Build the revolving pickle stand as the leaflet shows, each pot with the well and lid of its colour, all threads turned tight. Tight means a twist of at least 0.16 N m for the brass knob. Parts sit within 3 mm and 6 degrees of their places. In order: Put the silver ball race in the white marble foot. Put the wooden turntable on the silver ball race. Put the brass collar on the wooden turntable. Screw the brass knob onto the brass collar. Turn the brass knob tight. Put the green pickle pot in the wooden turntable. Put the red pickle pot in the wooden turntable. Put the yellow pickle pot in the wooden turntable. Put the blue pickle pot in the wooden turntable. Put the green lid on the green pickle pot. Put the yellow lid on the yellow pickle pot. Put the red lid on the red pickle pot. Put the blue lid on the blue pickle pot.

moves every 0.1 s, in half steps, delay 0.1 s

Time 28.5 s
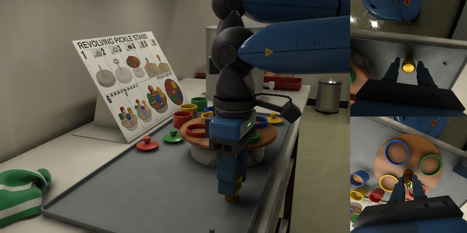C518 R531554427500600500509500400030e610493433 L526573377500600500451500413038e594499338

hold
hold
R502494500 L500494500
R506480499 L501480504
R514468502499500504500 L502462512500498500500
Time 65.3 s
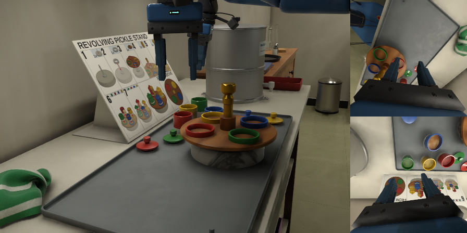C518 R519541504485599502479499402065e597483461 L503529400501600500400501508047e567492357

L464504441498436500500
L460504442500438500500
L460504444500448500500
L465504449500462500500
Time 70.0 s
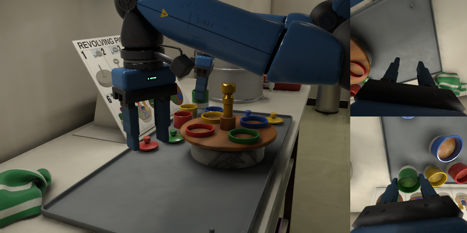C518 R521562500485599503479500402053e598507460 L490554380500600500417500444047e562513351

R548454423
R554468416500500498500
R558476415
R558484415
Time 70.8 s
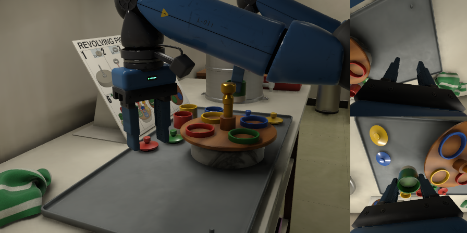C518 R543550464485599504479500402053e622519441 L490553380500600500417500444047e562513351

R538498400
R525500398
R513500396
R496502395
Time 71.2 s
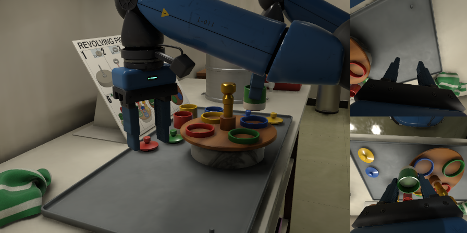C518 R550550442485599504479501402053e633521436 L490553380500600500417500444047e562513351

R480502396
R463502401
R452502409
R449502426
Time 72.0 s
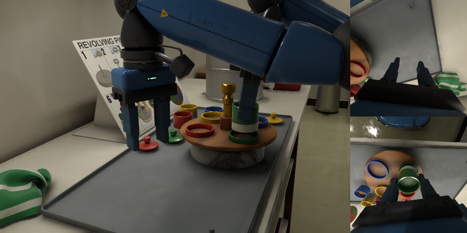C518 R536551411486599503479500402053e618518429 L489554380500600500417500444047e562513351

hold
R500500500
hold
R500500500
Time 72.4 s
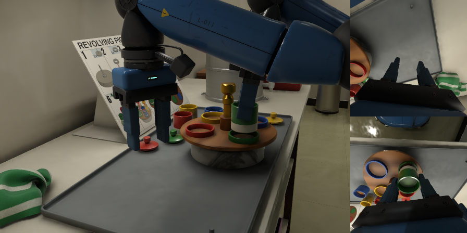C518 R536551410485599503479500402053e618518429 L490553380500600500417500444047e562513351

R500510500
R502522502
R502524502
R502520502500502500500
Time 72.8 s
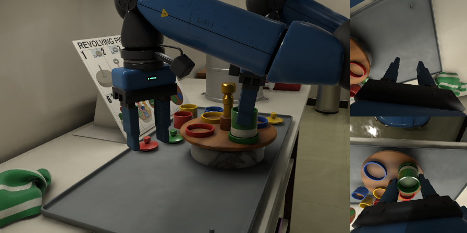C518 R536554411485599503479500402053e619518429 L490554380500600500417500444047e562513351

R502512500
hold
hold
R500500500500498500512
hold
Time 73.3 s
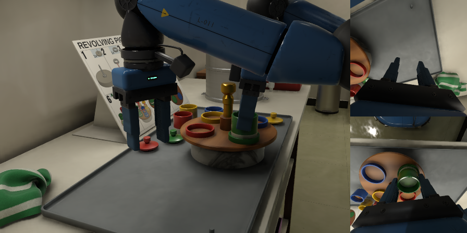C518 R536556411485599503478500402053e620518429 L490553380500600500417500444047e562513351

hold
hold
hold
hold
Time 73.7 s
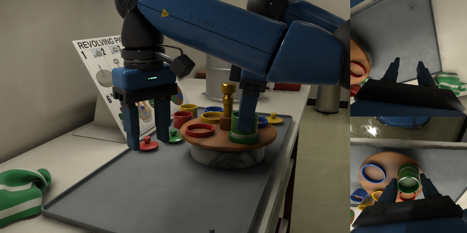C518 R536556411485599503479500402065e620518429 L490553380500600500417500444047e562513351

R500486500
R500464500499500504500
R511444514497498509500
R529432540499490508500
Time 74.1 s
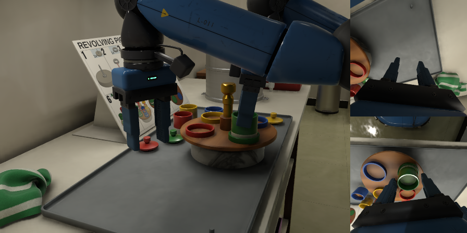C518 R536553411484599503479499402065e619518429 L490554380500600500417500444047e562513351

R544432566499484508500
R556444588502480510500
R556456604506478509500
R548466612507476507500
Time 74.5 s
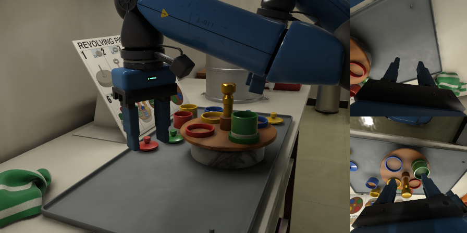C518 R545539424476597500489498401065e628520433 L490554380500600500417500444047e562513351

R528474617511474504500
R503484623515474504500
R471496615514476500500
R435510596513474492500
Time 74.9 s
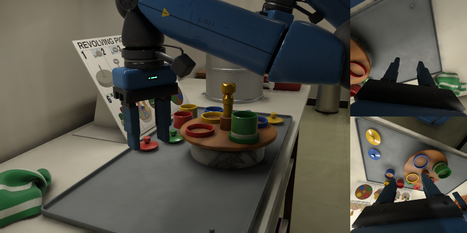C518 R551533449472596502508505400065e633521436 L490553380500600500417500444047e562513351

R407524573510474486500
R390536547505474483500
R386544524503474483500
R388552507503476483500
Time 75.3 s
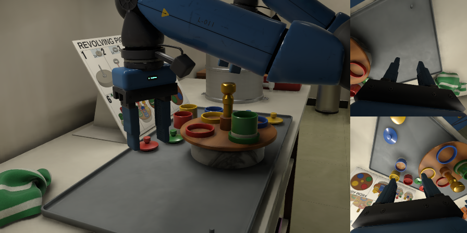C518 R533537466480598503528509404065e613516443 L490553380500600500417500444047e562513351

R398562497501478484500
R415572492502480486500
R433574489500484486500
R458570491498488488500
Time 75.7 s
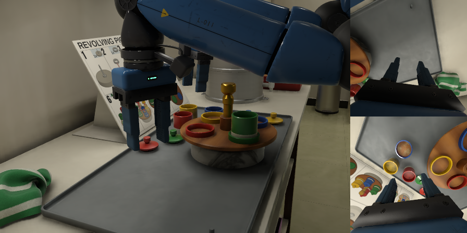C518 R511551466493600501545505411065e592506447 L490553380500600500417500444047e562513351

R481558495498492490500
R493536497
R497514496
hold
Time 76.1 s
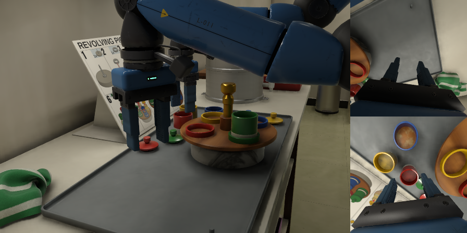C518 R505563465501600500550500414065e583499448 L490554380500600500417500444047e562513351

hold
hold
hold
R500520502
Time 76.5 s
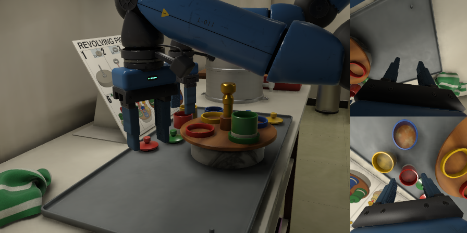C518 R505564465500600500550500414065e583499448 L490553380500600500417500444047e562513351

R502538502
R502538500
R500528500
R500514500
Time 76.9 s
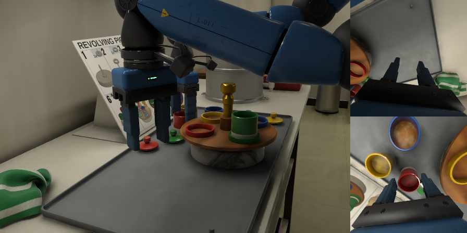C518 R506570465500600500550500414065e583499448 L490553380500600500417500444047e562513351

R500504500
hold
hold
R500498500500500500477
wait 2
R502500500
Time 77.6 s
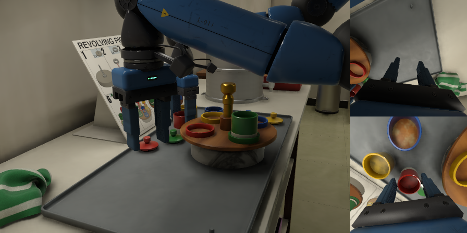C518 R505572465500600500550500414065e582498448 L490553380500600500417500444047e562513351

hold
hold
R500496500
R500480498
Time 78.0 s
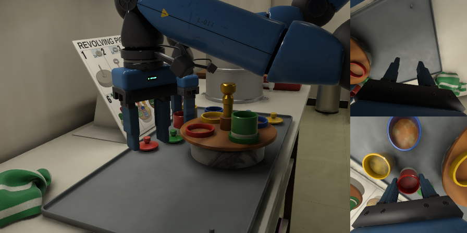C518 R506572465500600500550500414053e582499448 L490554380500600500417500444047e562513351

R497458496
R495436483500506500500
R492422465500512500500
R494428440500516498500
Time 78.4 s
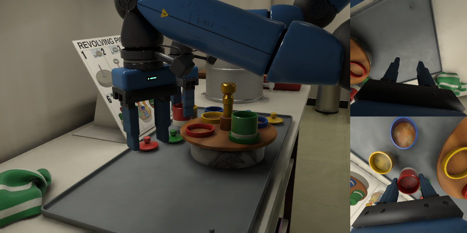C518 R505564463500600500549500413053e583499447 L490554380500600500417500444047e562513351

R498444417500518498500
R510464405500520500500
R524480401500520500500
R534492401500518500500
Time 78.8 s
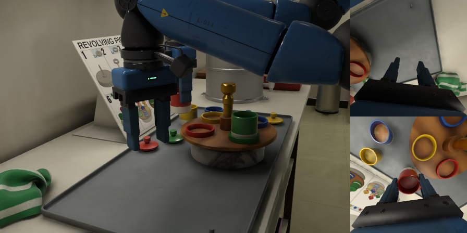C518 R505551447500600500536500407053e584501440 L490554380500600500417500444047e562513351

R538498404500516500500
R535502419500514498500
R525504435500508498500
R516502461
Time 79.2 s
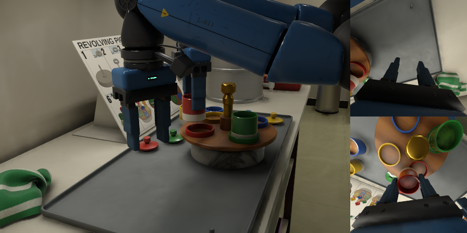C518 R512550427500600501524501403053e591506432 L490553380500600500417500444047e562513351

R507500483
R501500496498502500500
hold
hold
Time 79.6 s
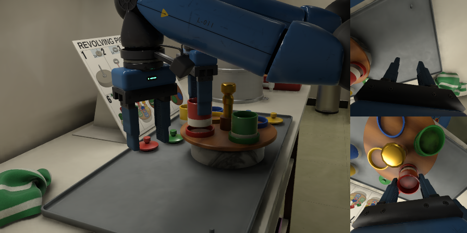C518 R514551421500600500523500403053e592507430 L490554380500600500417500444047e562513351

hold
R502510500
R502522500
R500524500
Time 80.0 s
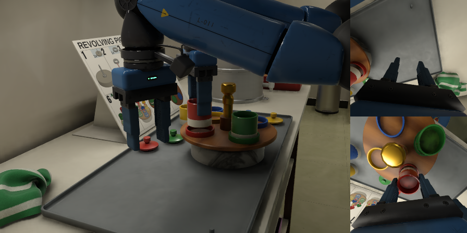C518 R514551421500600500523500403053e592507430 L490553380500600500417500444047e562513351

R500520500
hold
R500502500
hold
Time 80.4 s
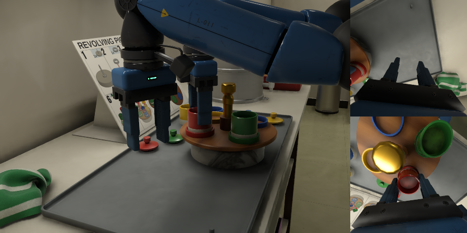C518 R514556421500600500523500403053e593507430 L490554380500600500417500444047e562513351

hold
R500500500500500500512
hold
hold
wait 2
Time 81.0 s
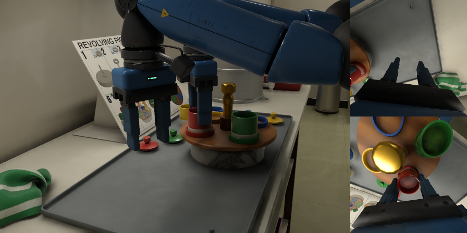C518 R514556421500600500523500403057e593507430 L490554380500600500417500444047e562513351

hold
R500496500
R502478500
R503454504
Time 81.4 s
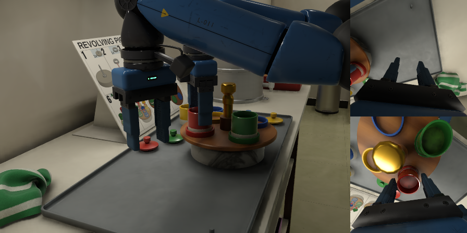C518 R514556421500600500523500403065e593507430 L490554380500600500417500444047e562513351

R506432525500508502500
R513424553499518504500
R515446587499524506500
R507476614499530506500
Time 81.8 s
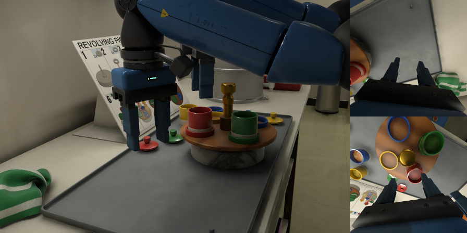C518 R516541429497600500514500401065e593507432 L490554380500600500417500444047e562513351

R497504626499532508500
R487522628501534508500
R481536625503534508500
R478544619503534508500
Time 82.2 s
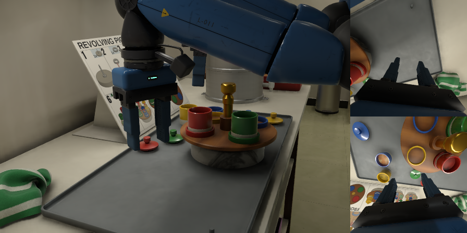C518 R515543456492600501489500401065e595508442 L490553380500600500417500444047e562513351

R479554611503530508500
R478562599503526508500
R484564574503520506500
R491558544501512506500
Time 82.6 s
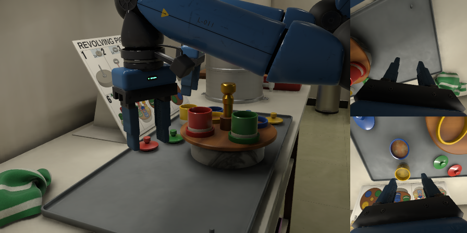C518 R511554477488599504470500405065e593506451 L490553380500600500417500444047e562513351

R497538519501506504500
R501518504
hold
hold
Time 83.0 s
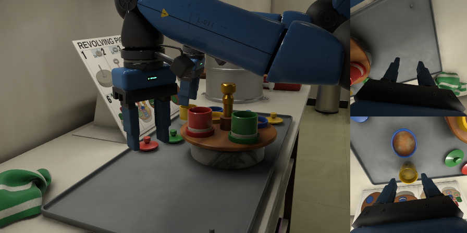C518 R510563484486599505464500407065e593505453 L490554380500600500417500444047e562513351

hold
R500522500
R500540498
R500540498
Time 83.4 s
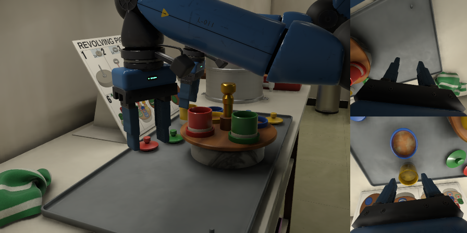C518 R510565484486599505464500407065e593505453 L490553380500600500417500444047e562513351

R500528500
R500516500
hold
hold
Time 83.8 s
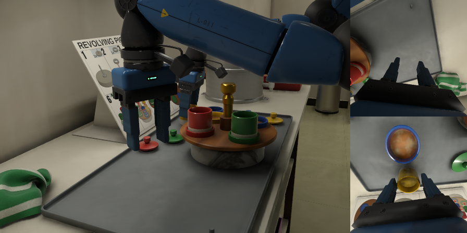C518 R510572484486599505464500407065e592505453 L490554380500600500417500444047e562513351

hold
R502500500500500500477
hold
hold
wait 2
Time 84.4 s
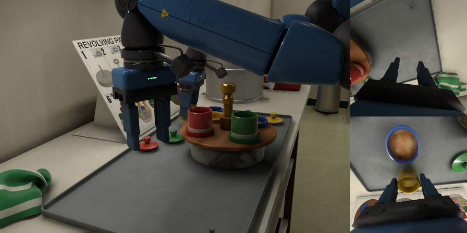C518 R510572483486599505464500407059e593505453 L490554380500600500417500444047e562513351

hold
R500496500
R500480500
R502460498
R504438487502506500500
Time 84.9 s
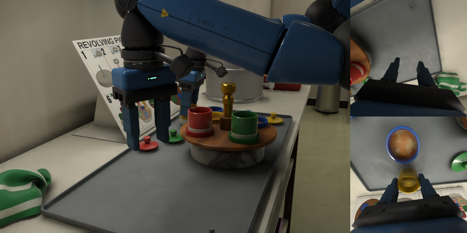C518 R510570484486599505464500407054e593505453 L490554380500600500417500444047e562513351

R509422472502512500500
R518426450500516500500
R527442430500520500500
R532462415500520500500
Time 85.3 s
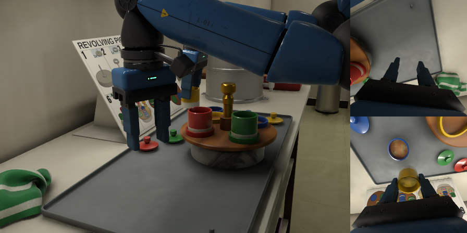C518 R512555477486599507457500410054e596508449 L490554380500600500417500444047e562513351

R535478407500520498500
R534490405500520498500
R535498407498518500500
R531502420498512500500
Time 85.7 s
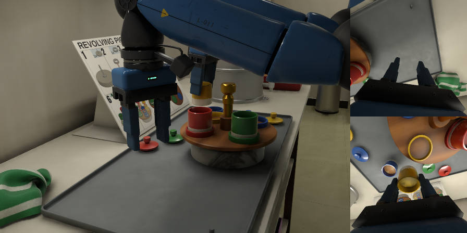C518 R518550461488599509446501416054e603512441 L490553380500600500417500444047e562513351

R524502437500508500500
R514502463
R505502483
hold
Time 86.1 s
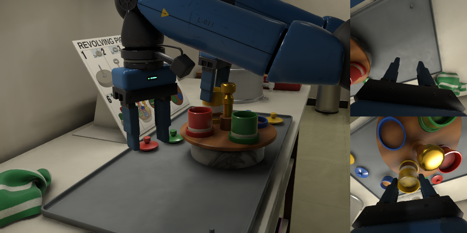C518 R524550444488599510438501421054e608515436 L490553380500600500417500444047e562513351

hold
hold
R502498500
R502500500
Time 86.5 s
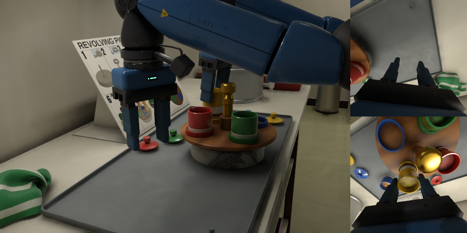C518 R524550444488599510439500421054e608515436 L490554380500600500417500444047e562513351

R502510500
R502522500
R504524499
R502522500
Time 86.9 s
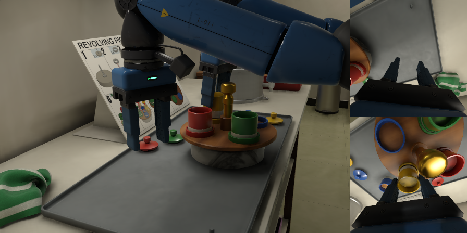C518 R524553444488599510439500421054e609515436 L490553380500600500417500444047e562513351

hold
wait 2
R502500500
hold
hold
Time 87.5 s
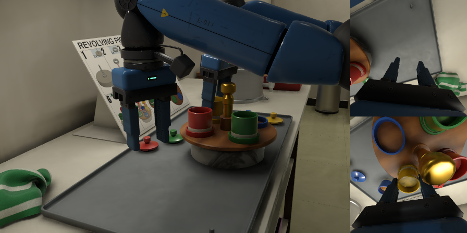C518 R525556444488599510439500421054e610515436 L490554380500600500417500444047e562513351

R500500500500500498512 L500498500500500500484
hold
R500500500500500500500
hold
hold
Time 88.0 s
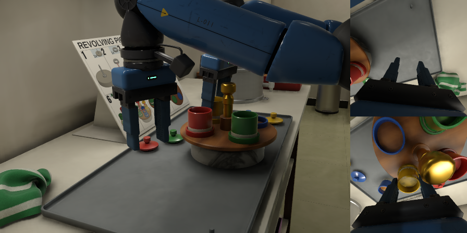C518 R525556444489599509439500421060e609515436 L490553380500600500417500444047e561513351

hold
hold
hold
R500488500 L502500514500504502500
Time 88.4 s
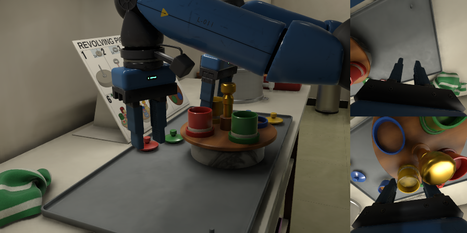C518 R525556444489599509439500421066e609515436 L490553380500600500417500444031e561513351

R500468500 L507502539503514504500
R500444510500496500500 L510504571507528503500
R497424529500490500500 L511504602511542504500
R492444560500482500500 L514506619515552506500
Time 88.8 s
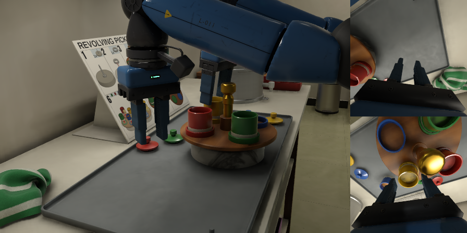C518 R525551444488599509439500421066e608515436 L490554386499600502413500451031e562513353

R488500593500476500500 L517506623517558505500
R494548607500474500500 L517508623517560503500
R509574600500474500500 L517508625518560501500
R522578579500478500500 L519510625518558499500
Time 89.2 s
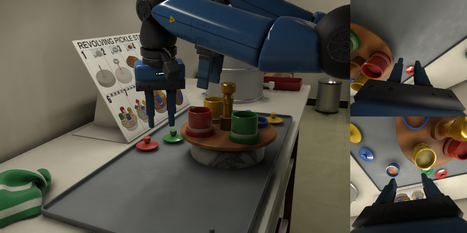C518 R523547462487599507454500411066e605513442 L494556414499599514400500494031e560510362

R527568550500486500500 L521512624518556497500
R523548527 L519518610516548497500
R514526510502498500500 L515522585512532498500
R505510503 L509520555506518499500
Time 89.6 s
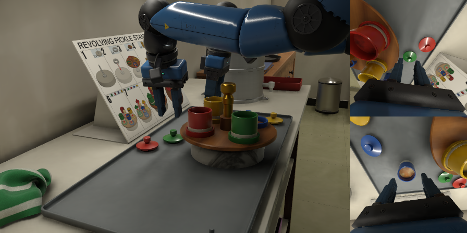C518 R527562475486599505464500407066e610515446 L498559441509596524406500535031e553502374

L502514524
L499508506
L500502500502500500500
hold
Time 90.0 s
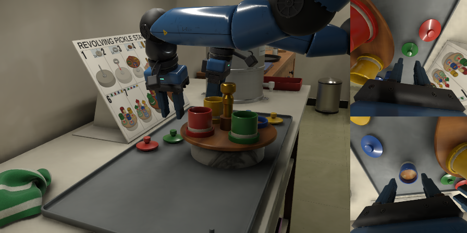C518 R528563475487599506464501407066e611515446 L500563448512596526409500543031e551497379

hold
hold
R500520500
R500540500
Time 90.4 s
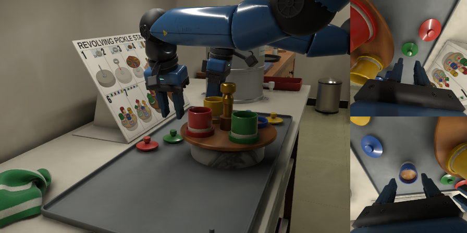C518 R528563475486599506464501407066e611515446 L500563448512596527410500543031e551497379

R500540500
R500530500
R500516500
hold
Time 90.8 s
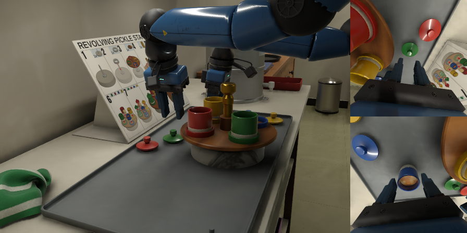C518 R528570475487599506464501407066e611515445 L500563448512596527410500543031e551497379

hold
R502498498500500500477
hold
R500500500
hold
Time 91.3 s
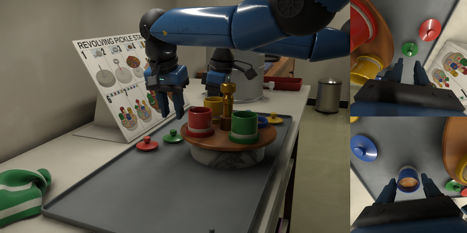C518 R528571475487599506464501407066e611515445 L500563448512596527410500543031e551497379

hold
hold
R500496500
R502480500
